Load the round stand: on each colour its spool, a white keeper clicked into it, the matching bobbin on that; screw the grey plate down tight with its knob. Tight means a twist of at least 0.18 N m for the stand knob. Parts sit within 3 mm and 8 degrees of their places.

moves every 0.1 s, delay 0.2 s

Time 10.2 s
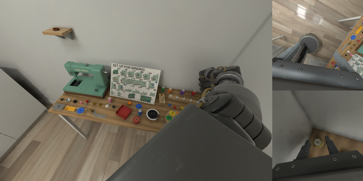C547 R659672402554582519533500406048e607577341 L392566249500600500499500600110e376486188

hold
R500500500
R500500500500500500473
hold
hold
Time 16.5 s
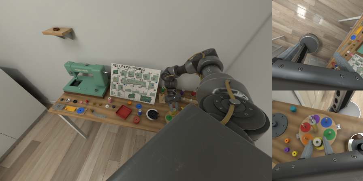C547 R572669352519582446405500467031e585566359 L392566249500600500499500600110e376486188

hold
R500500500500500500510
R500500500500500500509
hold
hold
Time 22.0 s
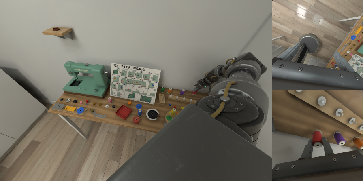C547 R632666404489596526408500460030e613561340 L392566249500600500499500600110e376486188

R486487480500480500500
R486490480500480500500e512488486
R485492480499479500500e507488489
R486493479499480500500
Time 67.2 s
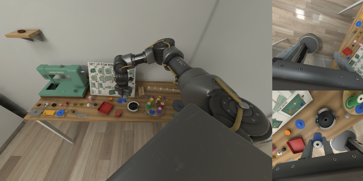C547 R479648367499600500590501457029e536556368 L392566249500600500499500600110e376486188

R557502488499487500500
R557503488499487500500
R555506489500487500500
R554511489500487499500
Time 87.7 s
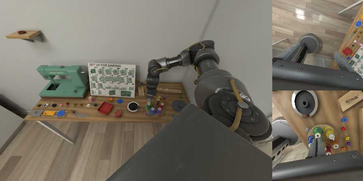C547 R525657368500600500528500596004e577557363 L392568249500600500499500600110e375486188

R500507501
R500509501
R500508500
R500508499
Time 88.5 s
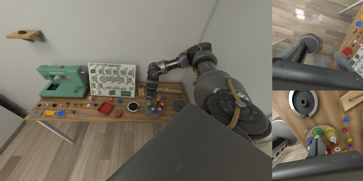C547 R525662369500600500528500596004e576560363 L392568249500600500499500600110e375486188

R500509500
R500510500
R500513500e495504501
hold
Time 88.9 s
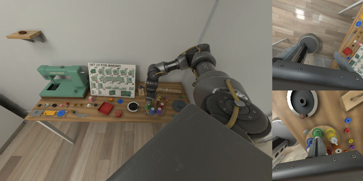C547 R525665369500600500528500596004e575562364 L392568249500600500499500600110e375487189

R500511500
R500507500
R500502500
R500498500
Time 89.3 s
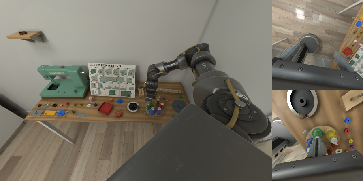C547 R525665369500600501528499596004e574561364 L392568249500600500499500600110e375487189

R500496500
R500495500
hold
hold
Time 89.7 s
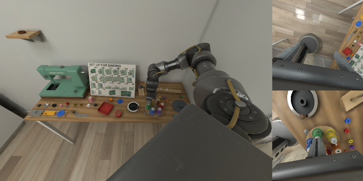C547 R525664368500600500528500596004e575561363 L392568249500600500499500600110e375486188

R500500500
hold
R500501500
R500503499
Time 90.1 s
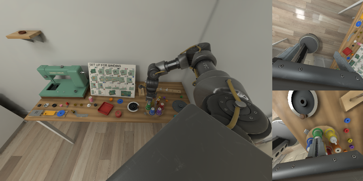C547 R525663369500600500528500596004e575560363 L392568249500600500499500600110e375486188

R500503499500500500510
R500502500
hold
hold
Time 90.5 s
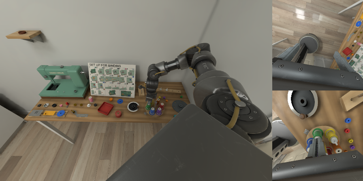C547 R525664368500600500528500596005e575561363 L392568249500600500499500600110e375487188

R501498500
R501494500
R500489500
R499484499
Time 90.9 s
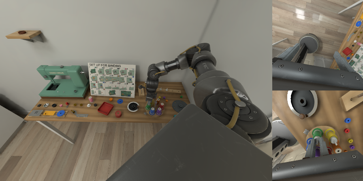C547 R525664369500600500528500596014e575561363 L392568249500600500499500600110e375487188

R501479502500500500508
R505473506500499500500
R514474514500498500500
R524479523500496499500
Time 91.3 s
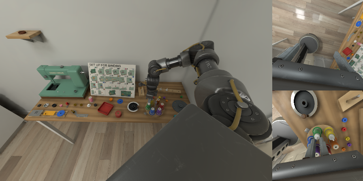C547 R525657369500600500528500596020e577558363 L392568249500600500499500600110e375487188

R533489533500495499500
R538498538500494500500e520495491
R540506540500494500500e515497492
R539511541501494500500
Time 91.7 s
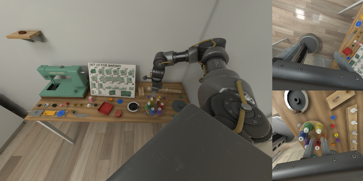C547 R535650380500600500522500598022e584554360 L392568249500600500499500600110e375487188

R539515540501494500500
R539517539500494500500
R538519539500494500500
R537521538501494500500
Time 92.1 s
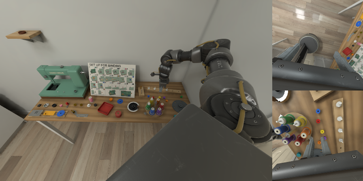C547 R551654396500600500514500599022e589554358 L392568249500600500499500600110e375487188

R537523537501495499500
R534524535501495499500
R527523529501495500500
R518521520
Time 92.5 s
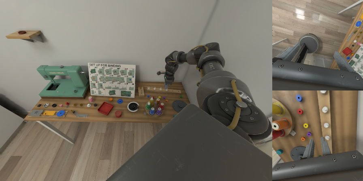C547 R565662409500600500507500600022e583559360 L392568249500600500499500600110e375487188

R509515510501498500500
R504507504
hold
hold
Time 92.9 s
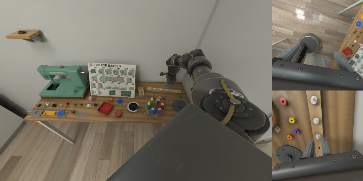C547 R574670418500600500502500600022e573568363 L392568249500600500499500600110e375487188

hold
R499509500
R499517500
R499520500499500500500
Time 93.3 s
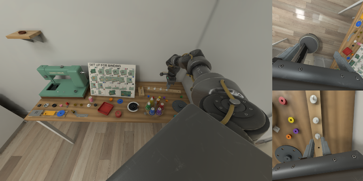C547 R574670419500600501502499600022e573569363 L392568249500600500499500600110e375487188

R500516500
R500510500
hold
hold
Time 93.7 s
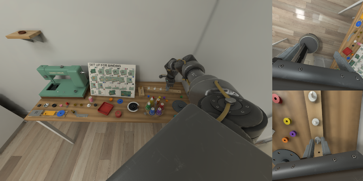C547 R574678418500600500502501600022e568576362 L392568249500600500499500600110e375487188

R500499500500500500478
hold
hold
hold
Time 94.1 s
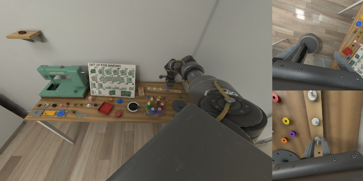C547 R574678419500600500502500600021e567577362 L392568249500600500499500600110e375487188

hold
hold
hold
R500496500
R500492500
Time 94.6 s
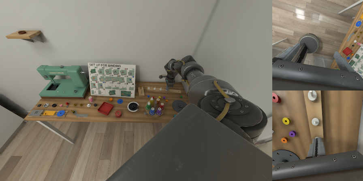C547 R574678419500600500502500600004e567577362 L392568249500600500499500600110e375487188

R500487500
R499483498
R495477492
R489473483
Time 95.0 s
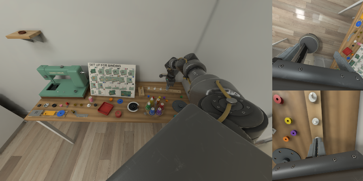C547 R574674418500600500502500600004e569574363 L392568249500600500499500600110e375487188

R481471471
R474470462500500500500
R470473457
R469475455e525481489
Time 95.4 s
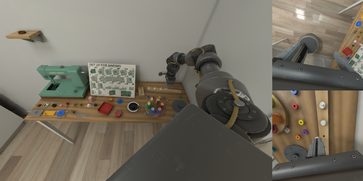C547 R568664410500600500502500600004e581562361 L392568249500600500499500600110e375487188

R469477455
R468478454
R469478454
R469479454
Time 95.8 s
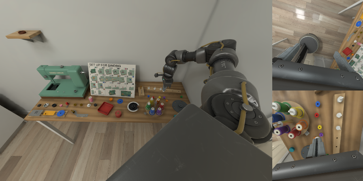C547 R555653392500600501502499600004e593554356 L392568249500600500499500600110e375486188

R469481453
R468484453
R469493455
R471504458
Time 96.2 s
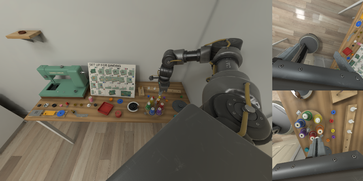C547 R545645376500600501502499600004e595551355 L392568249500600500499500600110e375486188

R478519467e477506512
R484530477e477509511
R492532487e483512507
R497527494e491514503
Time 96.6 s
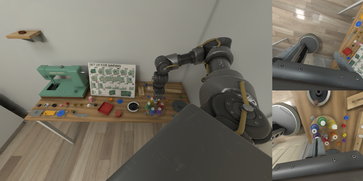C547 R533648359500600500502500600004e588552359 L392568249500600500499500600110e376486189

R499514499
R500505499
hold
hold
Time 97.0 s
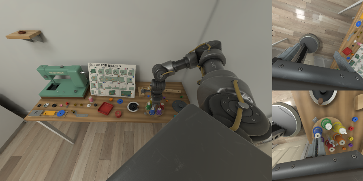C547 R531657356500600500502500600004e583557360 L392568249500600500499500600110e375486188

hold
R500503501
R500507501
R501509500
R501508500
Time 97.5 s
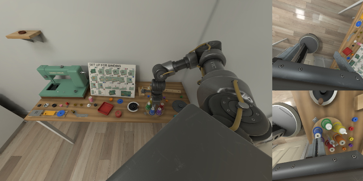C547 R531657357500600500502500600004e583557361 L392568249500600500499500600110e375487188

R500508500
R500509500
R500510499
R500510500
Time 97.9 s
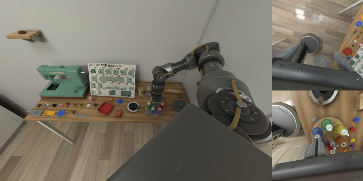C547 R531661357500600500502500600004e583559361 L392568249500600500499500600110e375487188

R500510500
R500510500
R500511500
R500513500
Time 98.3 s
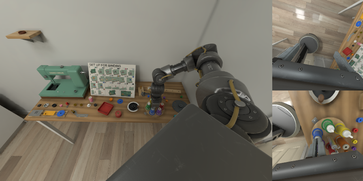C547 R531664357500600500502500600004e582561361 L392568249500600500499500600110e375487188

R500513500
R500512500
R500507500
R501502500
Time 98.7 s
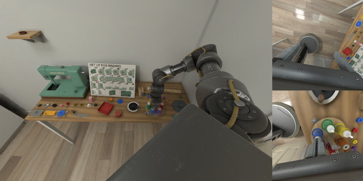C547 R531665358500600501502499600004e582561362 L392568249500600500499500600110e375487189

R500498500
R500496500
hold
R500497499
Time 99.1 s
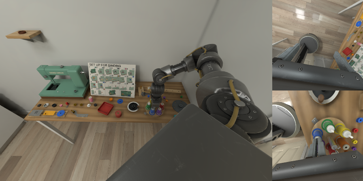C547 R531664356500600500502500600004e582561360 L392568249500600500499500600110e376486188

hold
hold
hold
R500502500
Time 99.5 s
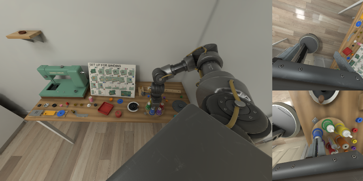C547 R531663357500600500502500600004e582561361 L392568249500600500499500600110e375486189

R500504500500500500510
hold
hold
hold
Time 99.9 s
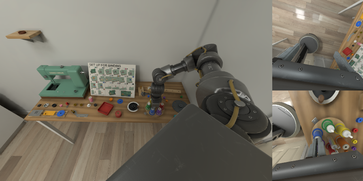C547 R531664357500600500502500600004e582561361 L392568249500600500499500600110e375487188

R500499500
R500496500
R500491500
R500486500
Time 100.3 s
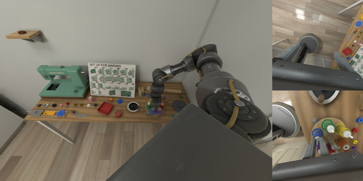C547 R531665357500600500502500600014e582561361 L392568249500600500499500600110e375486188

R501482500500500500508
R503476505
R505472512e510482497
R511474525
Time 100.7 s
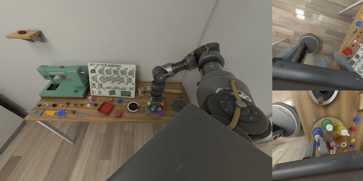C547 R531659357500600500502500600014e583559360 L392568249500600500499500600110e375487188

R517481537
R520492547
R523501552
R523507553
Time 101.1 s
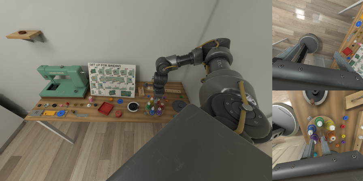C547 R535649366500600500502500600022e589553358 L392568249500600500499500600110e375487189

R523511552
R522515551
R522518551
R522520550
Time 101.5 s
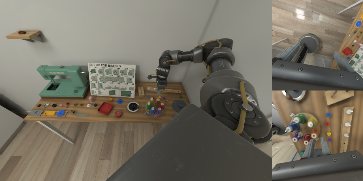C547 R544651387500600499502501600022e589553358 L392568249500600500499500600110e375487188

R522523549
R520526546
R517528541
R512526529
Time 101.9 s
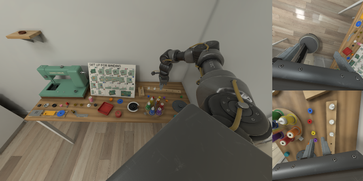C547 R554659407500600499502501600022e580558362 L392568249500600500499500600110e375487188

R506522517
R502513507
hold
hold
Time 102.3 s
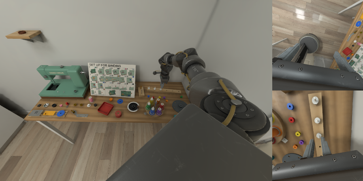C547 R559669420500600499502501600022e564569365 L392568249500600500499500600110e376487188

hold
hold
R500509500
R500517500
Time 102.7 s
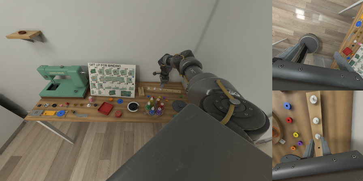C547 R559670421500600500502500600022e562571365 L392568249500600500499500600110e375487188

R500520500
R500516500
R501509500
R500503500
